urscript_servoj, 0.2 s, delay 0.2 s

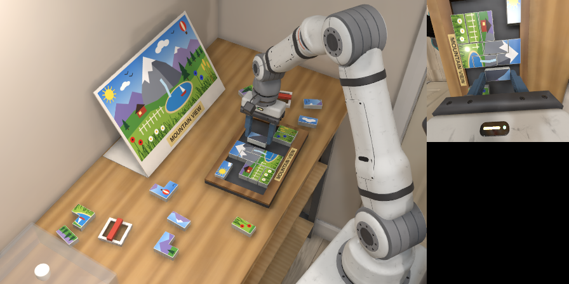R joints 22 28 112 9 45 -132, 504 -148 55, -4 14 -99, 97 24 0, 55. Torso joints 493. Base. Camera -88 724 1136, 45 -52 -73, -75 -66 0
servoj([0.3758, 0.4905, 1.9626, 0.1643, 0.7807, -2.3118])
rq_move(129)
set_torso([0.493])
set_base([0.000, 0.000, 0.0000])

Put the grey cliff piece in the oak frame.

servoj([0.3739, 0.5057, 1.9720, 0.1689, 0.7562, -2.3160])
rq_move(140)
set_base([0.000, 0.000, -0.0001])
